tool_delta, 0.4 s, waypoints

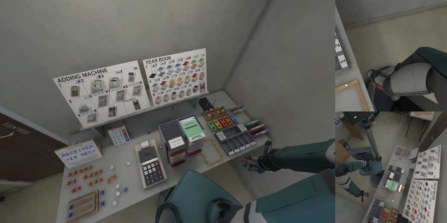R 446 712 147, -45 80 40, 61 60 -52, 0, tips 54 48 116, 20 48 121, 5 37 105. Base. Camera 910, 0 81 59, 100 0 0

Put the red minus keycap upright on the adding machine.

R498501499500500500500t499501500i500500500m500500500 B412509381
